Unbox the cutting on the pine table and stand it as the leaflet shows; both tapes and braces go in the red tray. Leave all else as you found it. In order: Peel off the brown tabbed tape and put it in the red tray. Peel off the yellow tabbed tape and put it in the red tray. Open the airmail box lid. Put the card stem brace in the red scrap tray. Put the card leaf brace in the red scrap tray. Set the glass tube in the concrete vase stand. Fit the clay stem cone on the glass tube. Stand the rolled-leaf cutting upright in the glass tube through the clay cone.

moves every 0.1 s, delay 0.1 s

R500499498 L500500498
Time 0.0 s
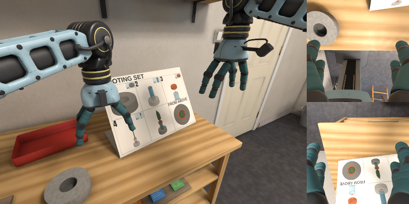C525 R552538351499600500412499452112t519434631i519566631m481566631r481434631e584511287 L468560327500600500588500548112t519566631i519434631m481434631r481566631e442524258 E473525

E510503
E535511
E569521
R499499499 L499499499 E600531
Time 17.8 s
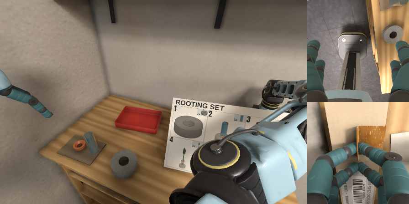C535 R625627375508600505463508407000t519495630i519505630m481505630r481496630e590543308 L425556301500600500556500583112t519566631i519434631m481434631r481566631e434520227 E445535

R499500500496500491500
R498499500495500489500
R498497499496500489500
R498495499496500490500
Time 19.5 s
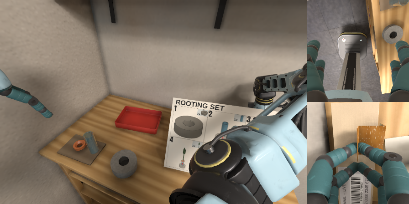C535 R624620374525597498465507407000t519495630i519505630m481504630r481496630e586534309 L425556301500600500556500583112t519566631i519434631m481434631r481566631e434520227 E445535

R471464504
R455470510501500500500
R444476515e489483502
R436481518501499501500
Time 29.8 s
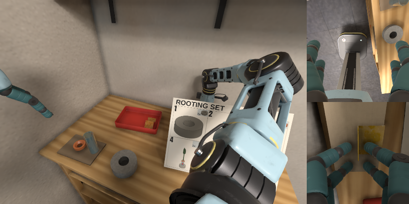C535 R568627398505600497463499407016t519484631i519516631m481515631r481485631e572540329 L425556301500600500556500583112t519566631i519434631m481434631r481566631e434520227 E445535

Rt500504500i500496500m500495500r500505500
Rt500504500i500496500m500495500r500505500
Rt500504500i500496500m500495500r500505500
Rt500504500i500496500m500495500r500505500
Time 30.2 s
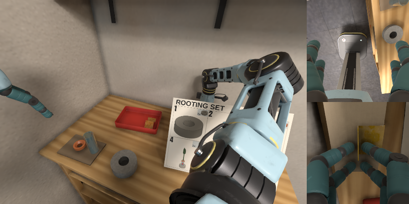C535 R568627398505600497463499407007t519489631i519512631m481510631r481490631e572540329 L425556301500600500556500583112t519566631i519434631m481434631r481566631e434520227 E445535

Rt500504500i500496500m500495500r500505500
Rt500504500i500496500
Rt500504500i500496500
Rt500501500i500499500r500503499
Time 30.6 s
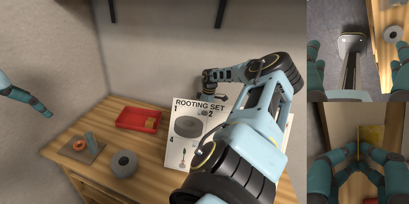C535 R568627398505600497463499407000t519493631i519508631m481507632r481493632e572540329 L425556301500600500556500583112t519566631i519434631m481434631r481566631e434520227 E445535

Rt500512494i500481490m500479489r500521488
Rt500523484i500466474m500464472r500537472
Rt500530477i500458461m500456458r500544458
hold
Rt500528479i500459462
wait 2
R500500499
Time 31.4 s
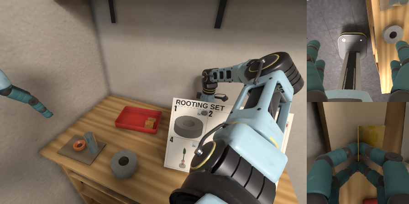C535 R568627398505600497463499407000t519496629i519506630m481504631r481495631e572540329 L425556301500600500556500583112t519566631i519434631m481434631r481566631e434520226 E445535

R500501499500501499500
R499501499498500496500
R499500499497500492500
R498499499496500490500
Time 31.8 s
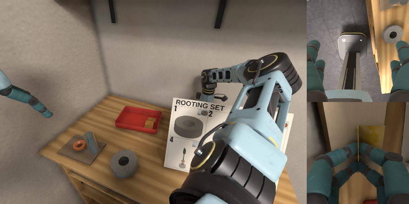C535 R567627398508600496463499407000t519496629i519506630m481504631r481495631e572541330 L425556301500600500556500583112t519566631i519434631m481434631r481566631e434520227 E445535

R498498499496500488500
R498496499496500489500
R498493498496500491500
R498487496
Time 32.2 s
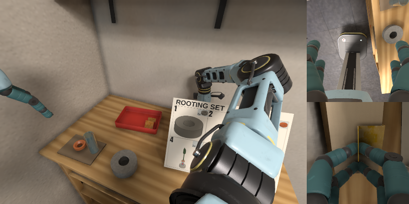C535 R567626398520598492463500407000t519496629i519506630m481504631r481495631e569542332 L425556301500600500556500583112t519566631i519434631m481434631r481566631e434520227 E445535

R498483495
R499485495
hold
hold
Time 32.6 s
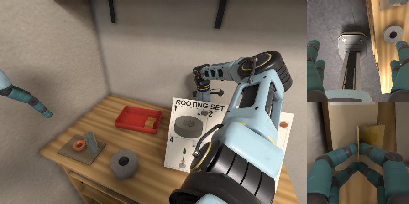C535 R567622397522597491463499407000t519496629i519506630m481504631r481495631e569540332 L425556301500600500556500583112t519566631i519434631m481434631r481566631e434520227 E445535

hold
hold
hold
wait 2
R499485497
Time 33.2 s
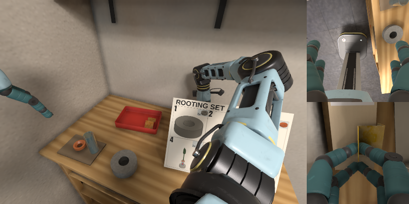C535 R567622397522597490463499407000t519496629i519506630m481504631r481495631e569540332 L425556301500600500556500583112t519566631i519434631m481434631r481566631e434520226 E445535

R497471496500501500500
R488461495500504502500
R477459496499508504500
R462464499499513507500
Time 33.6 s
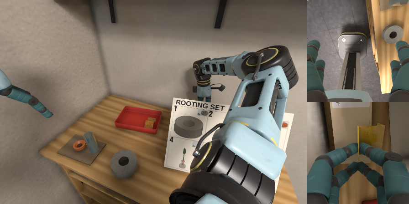C535 R564612396520597490460499408000t519496629i519506630m481504631r481495631e569536330 L425556301500600500556500583112t519566631i519434631m481434631r481566631e434520227 E445535

R450470502499517509500
R441478504499520510500
R437485505500521511500e490518515
R435491505501522511500
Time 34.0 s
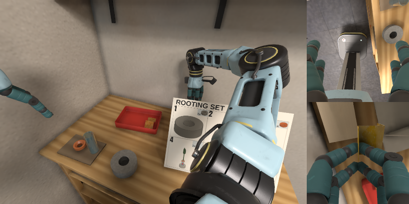C535 R547604397509599486443493418000t519496629i519506630m481504631r481495631e566538333 L425556301500600500556500583112t519566631i519434631m481434631r481566631e434520226 E445535

R433496505502522511500
R433500505503522510500
R432504505503522510500t500527480i500459461
R432508505504522510500
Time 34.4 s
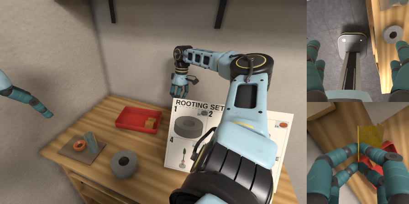C535 R525604399496599488427489433000t519496629i519506630m481504631r481495631e562543337 L425556301500600500556500583112t519566631i519434631m481434631r481566631e434520226 E445535

R433511506505522510500
R433513506505522510500
R433514506506522510500
R433517505507522510500
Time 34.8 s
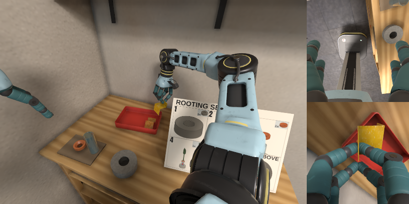C535 R504608401485599495414484452000t519496629i519506630m481504631r481495631e555543340 L426556301500600500556500583112t519566631i519434631m481434631r481566631e434520226 E445535

R433518505507521510500
R434520505508521510500
R437520505508521510500
R445519505507518509500
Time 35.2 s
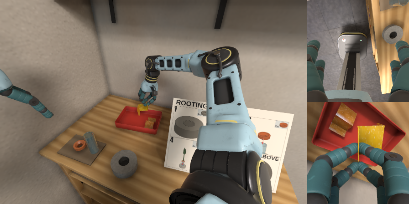C535 R484613404476597507407479471000t519496629i519506630m481504631r481495631e544540343 L426556301500600500556500583112t519566631i519434631m481434631r481566631e434520226 E445535

R456515503506515508500
R471510501
R485505500503505504500
hold
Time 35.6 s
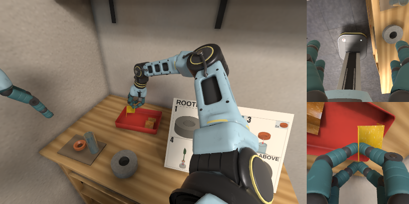C535 R472617405472595514405475482000t519496629i519506630m481504631r481495631e537539343 L426556301500600500556500583112t519566631i519434631m481434631r481566631e434520226 E445535

hold
hold
hold
R500512497501501500500
R501524496502501499500
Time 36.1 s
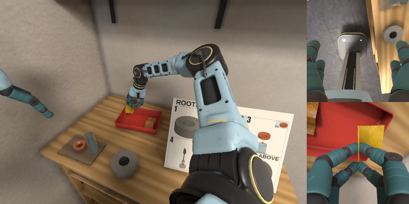C535 R472618405471594515405473482000t519496629i519506630m481504631r481495631e537539344 L426556301500600500556500583112t519566631i519434631m481434631r481566631e434520226 E445535

R501532496
R501533496502500499500
R500528497
R500522497
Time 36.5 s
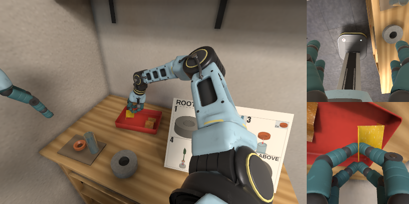C535 R472628404472594517405475483000t519496629i519506630m481504631r481495631e535542345 L426556301500600500556500583112t519566631i519434631m481434631r481566631e434520226 E445535

R500513498
hold
hold
R501500498
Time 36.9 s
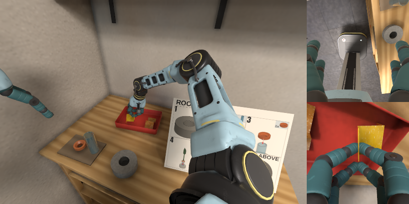C535 R472632404472594518405475482000t519496629i519506630m481504631r481495631e534543345 L426556301500600500556500583112t519566631i519434631m481434631r481566631e434520226 E445535

hold
hold
hold
Rt500527481i500459460
R501498498
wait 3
Rt500515492i500475483m500474483r500526483
Rt500501500i500500501m500501500r500499500
Rt500498500i500502500m500502500r500498500
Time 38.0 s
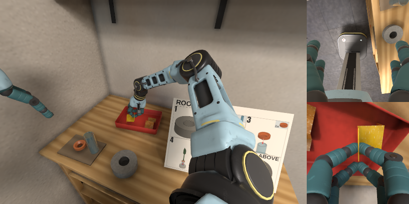C535 R472632404472594517405475482000t519495630i519506630m481505631r481495631e534543345 L426556301500600500556500583112t519566631i519434631m481434631r481566631e434520226 E445535

Rt500496500i500504500m500504500r500496500
Rt500489500i500510499m500511500r500489500
Rt500474500i500525499m500522500r500478500
Rt500468501i500531500m500531500r500469500
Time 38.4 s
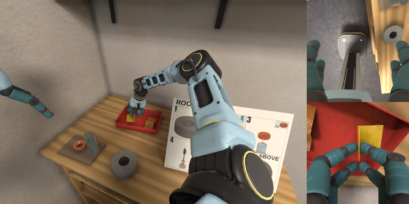C535 R472632404472594517405475482008t519488630i519513630m481511631r481488631e534543345 L426556301500600500556500583112t519566631i519434631m481434631r481566631e434520226 E445535

Rt500476501i500524501
Ri500514500
hold
hold
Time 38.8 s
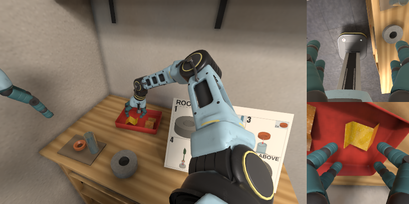C535 R472632404472594517405475482062t519460631i519539631m481538631r481462631e534543345 L426556301500600500556500583112t519566631i519434631m481434631r481566631e434520226 E445535

hold
Rm500501500
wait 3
R501490498
R501476498e507494498
R507466496500501500500
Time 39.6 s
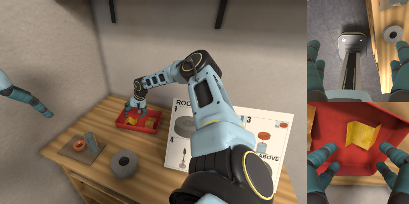C535 R472631404472594517405475482064t519460631i519541631m481540631r481460631e535542345 L426556301500600500556500583112t519566631i519434631m481434631r481566631e434520226 E445535

R519465493499503500500
R536472492496506499500
R554482492493509498500
R566489493491511498500
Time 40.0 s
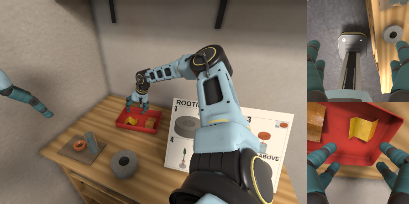C535 R479621403473595517404475487064t519460631i519541631m481540631r481460631e545539342 L426556301500600500556500583112t519566631i519434631m481434631r481566631e434520226 E445535

R572494494489511497500
R574496493488511497500
R575497491487510496500
R575497489488510496500
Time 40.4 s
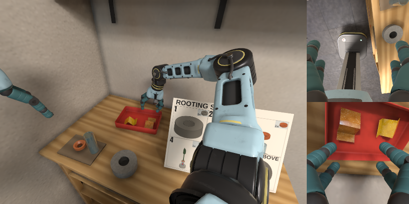C535 R500619402476597509403476501064t519460631i519541631m481540631r481460631e559541338 L426556301500600500556500583112t519566631i519434631m481434631r481566631e434520226 E445535

R575496486488509495500
R576496484489509495500
R576495482489508496500
R576495480489508496500
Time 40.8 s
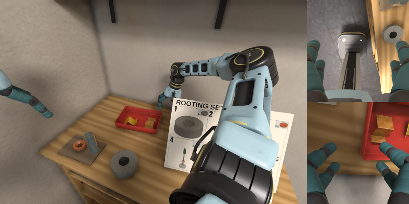C535 R523619398481598499403481513064t519460631i519541631m481540631r481460631e565536333 L425556301500600500556500583112t519566631i519434631m481434631r481566631e434520226 E445535

R575494478490507496500
R574494476490507496500
R573494475491507496500
R572494474491507496500
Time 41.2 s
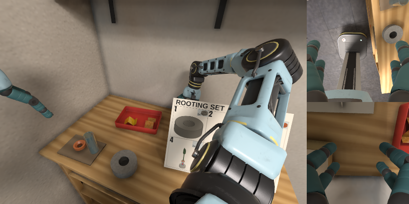C535 R546617393484598491403486522064t519460631i519541631m481540631r481460631e570532327 L425556301500600500556500583112t519566631i519434631m481434631r481566631e434520226 E445535

R572494472491506496500
R571494471491506496500
R571494470492506497500
R571494469492506497500
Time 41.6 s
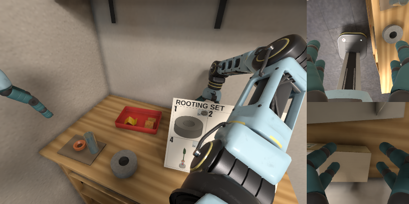C535 R569616385486597483405492530064t519460631i519541631m481540631r481460631e573530324 L425556301500600500556500583112t519566631i519434631m481434631r481566631e434520227 E445535

R570494467492505497500
R565494469493504496500
R555495473494504497500
R541495480495503497500
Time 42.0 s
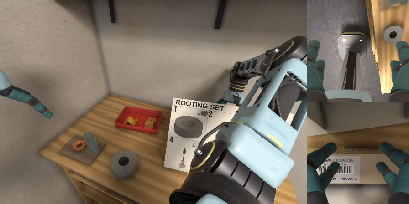C535 R590615376488596476406497535064t519460631i519541631m481540631r481460631e575531321 L425556301500600500556500583112t519566631i519434631m481434631r481566631e434520227 E445535

R524497487
hold
hold
hold
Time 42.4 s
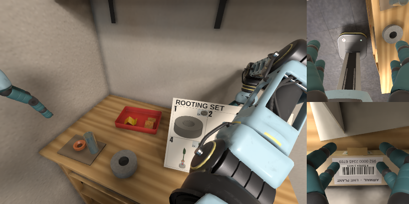C535 R598614372489596473407500537064t519460631i519541631m481540631r481460631e576532321 L425556301500600500556500583112t519566631i519434631m481434631r481566631e434520227 E445535

hold
hold
R499512496t500503500i500495500m500495500r500505500e503506499
R498525493501499500500t500511499i500483499m500483498r500517498
R496536490t500505499i500491499m500492499r500508499
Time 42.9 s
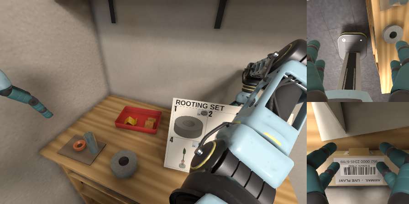C535 R598615372489596473407500537062t519461631i519539631m481539631r481462631e577533321 L425556301500600500556500583112t519566631i519434631m481434631r481566631e434520227 E445535

R496538489t500499500i500502500m500502500r500498500
R496533490
R497526491
R498521493
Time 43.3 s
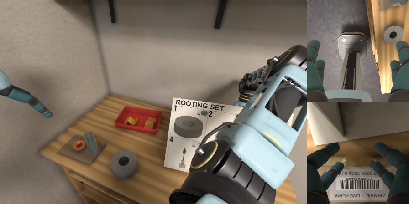C535 R597627369489596473407500536057t519463631i519536631m481536631r481464631e577535322 L425556301500600500556500583112t519566631i519434631m481434631r481566631e434520227 E445535

R498518493
R498512495r500499500
hold
R500502498
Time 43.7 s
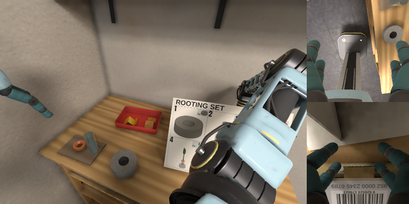C535 R596632367489596473407500536060t519462631i519538631m481538631r481462631e578537323 L425556301500600500556500583112t519566631i519434631m481434631r481566631e434520227 E445535

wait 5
R500499499
hold
hold
Rt500511500i500489500m500489500r500511500
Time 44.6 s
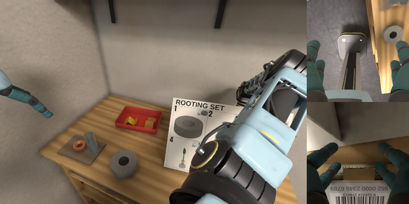C535 R596633367489596473407500536060t519462631i519538631m481538631r481462631e578537323 L425556301500600500556500583112t519566631i519434631m481434631r481566631e434520227 E445535

Rt500509499i500486499m500487499r500514499
Rt500504500i500496500m500496500r500504500
Rt500504500i500495500m500495500r500505500
Rt500513497i500483495m500482495r500518495
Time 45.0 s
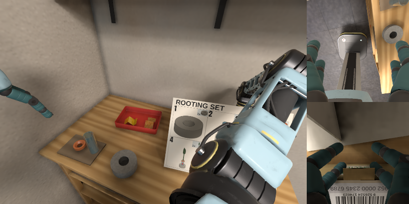C535 R596633367489596473407500536044t519470631i519530631m481529631r481471631e578537323 L425556301500600500556500583112t519566631i519434631m481434631r481566631e434520227 E445535

R500499499t500526491i500463485m500463484r500537484
Rt500531486i500456476m500455475r500544475
Rt500492503i500511504m500506502r500494502
Rm500520507r500479507
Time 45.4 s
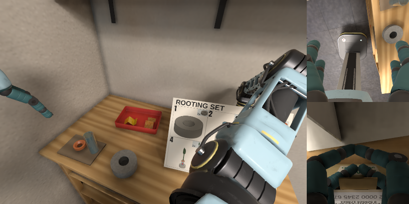C535 R596633368489596473407500536000t519490625i519502622m481506624r481494624e578537323 L425556301500600500556500583112t519566631i519434631m481434631r481566631e434520227 E445535

Rt500482506i500525509m500527508r500472508
Rt500492502m500520504r500485504
Rm500506501r500496501
Rm500498500r500502500
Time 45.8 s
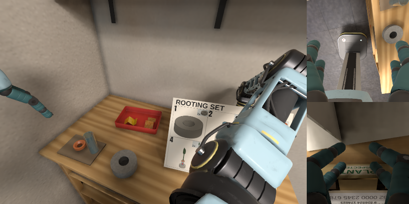C535 R596633368489596473407500536036t519473631i519526631m481531632r481471632e578537323 L425556301500600500556500583112t519566631i519434631m481434631r481566631e434520227 E445535

hold
hold
hold
R500492500t500503500i500496500m500495499r500505499
R501485500t500511497i500485496m500484495r500516495
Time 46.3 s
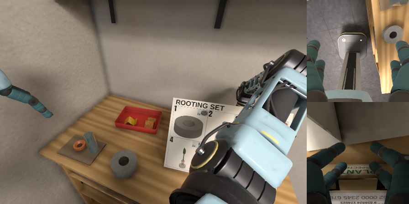C535 R596633368489596473407500536037t519473631i519527631m481527632r481473631e578537323 L425556301500600500556500583112t519566631i519434631m481434631r481566631e434520227 E445535

R501478502501500500500t500505499i500494499m500492498r500507498
R502475503502500499500t500499500i500501500m500501500r500499500
R503473506503500499500i500506502m500507502r500493502
R504471508505500498500r500493502
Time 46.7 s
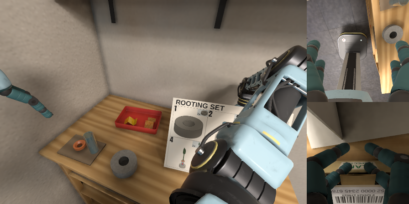C535 R596626369490596474407500536026t519478630i519520630m481520630r481480630e577533321 L425556301500600500556500583112t519566631i519434631m481434631r481566631e434520227 E445535

R505471511507500497500i500503501m500503501r500497501
R507471514509500497500
R508473517511500496500
R509476520514500495500
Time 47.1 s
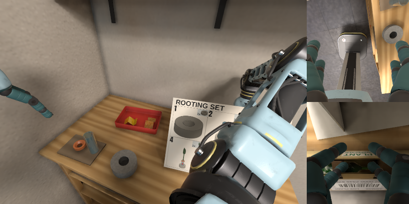C535 R598618373493598482407500536032t519476631i519524631m481525631r481475631e577529318 L425556301500600500556500583112t519566631i519434631m481434631r481566631e434520227 E445535

R510480522516500493500m500499500r500501500e502489488
R510483523518500493500
R511486524518501492500
R511490524518500492500
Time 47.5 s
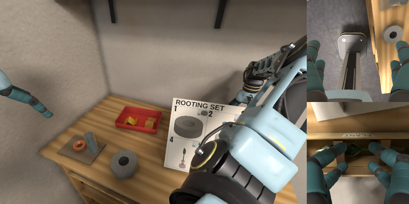C535 R601612381499600498407500536032t519476631i519524631m481525631r481475631e577525315 L425556301500600500556500583112t519566631i519434631m481434631r481566631e434520227 E445535

R511493526518500493500
R511496526517500493500
R511498523514500494500
R509500520511500495500
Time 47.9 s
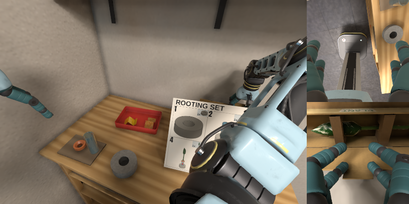C535 R605610390507598517407500537032t519476631i519524631m481524631r481476631e577525314 L425556301500600500556500583112t519566631i519434631m481434631r481566631e434520227 E445535

R507502516509500497500
R506502512507500498500
R504502507505500498500
hold
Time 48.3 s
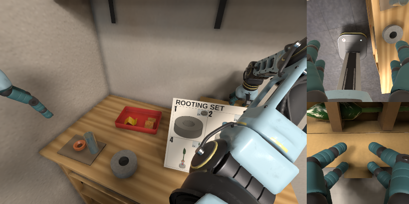C535 R607611395510596526407500537032t519476631i519524631m481524631r481476631e578526315 L425556301500600500556500583112t519566631i519434631m481434631r481566631e434520227 E445535

R501499499
R499498496499500501500
R496496488494500503500
R492494479489500505500
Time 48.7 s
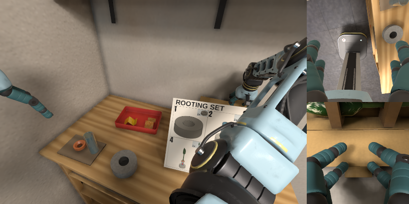C535 R607611396510596526407500537032t519476631i519524631m481524631r481476631e578526315 L425556301500600500556500583112t519566631i519434631m481434631r481566631e434520227 E445535

R489492472486500506500
R487491469484500507500
R487490468483500507500
R488491469483500507500
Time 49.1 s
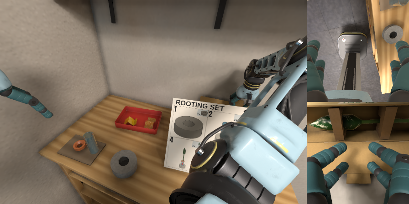C535 R604609387505599512407500537032t519476631i519524631m481524631r481476631e577523314 L425556301500600500556500583112t519566631i519434631m481434631r481566631e434520227 E445535

R491493477487500506500
hold
hold
hold
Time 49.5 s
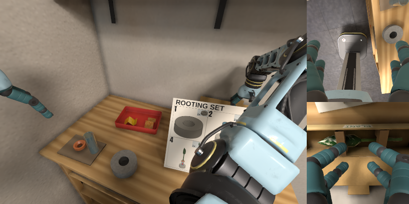C535 R601607381500600499407500537032t519476631i519524631m481524631r481476631e576523314 L425556301500600500556500583112t519566631i519434631m481434631r481566631e434520227 E445535

hold
hold
R488503512t500494500i500506500m500506500r500494500
R475508525
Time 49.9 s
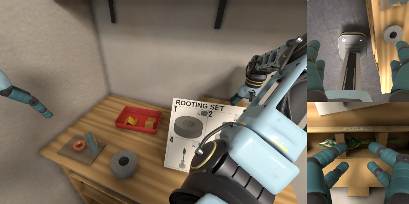C535 R600607381499600498407500537034t519475631i519525631m481525631r481475631e576523315 L425556301500600500556500583112t519566631i519434631m481434631r481566631e434520227 E445535

R463514532502500499500
R458518530503500499500e490511520
R468514520503500499500
R481507510
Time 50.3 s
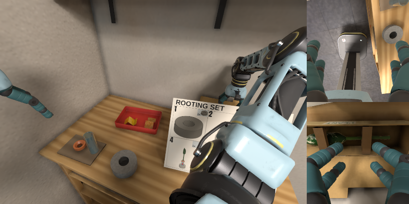C535 R589612390500600500407500537044t519470631i519530631m481530631r481470631e573526321 L425556301500600500556500583112t519566631i519434631m481434631r481566631e434520226 E445535

hold
hold
hold
hold
